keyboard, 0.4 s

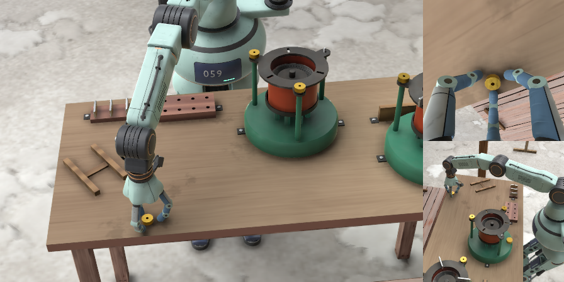R -220 1272 1178, -1 100 1, 61 1 -79, 44, tips 0 -30 146, 26 15 146, -26 15 146. Base. Camera 1289, -3 66 75, 100 5 0

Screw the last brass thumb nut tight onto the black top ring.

> x13 thumb 0 7 0 index -7 -4 0 middle 6 -4 0
